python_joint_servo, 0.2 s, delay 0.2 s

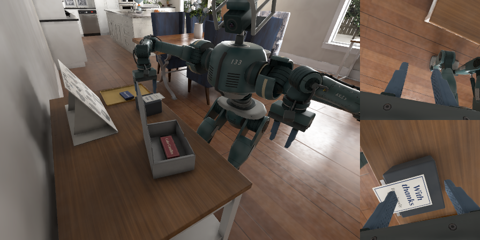R joints 107 66 -96 120 100 -94 -23, 381 -277 126, 0 0 -100, 97 -23 0, 81. L joints 140 94 -115 131 104 -110 39, 283 375 161, 1 0 -100, -2 -100 0, 41. Torso joints 252. Base. Camera 855 511 551, -56 -62 -55, -75 66 2
right.servo_j([1.865, 1.159, -1.682, 2.088, 1.752, -1.648, -0.410])
right.gripper.move(0.081)
left.servo_j([2.444, 1.642, -2.012, 2.281, 1.813, -1.921, 0.673])
left.gripper.move(0.041)
torso.move(0.252)
base.move(0.000, 0.000, 0.000)

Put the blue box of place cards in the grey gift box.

right.servo_j([1.853, 1.389, -1.669, 1.987, 1.694, -1.720, -0.778])
left.servo_j([2.445, 1.640, -2.011, 2.280, 1.815, -1.923, 0.674])
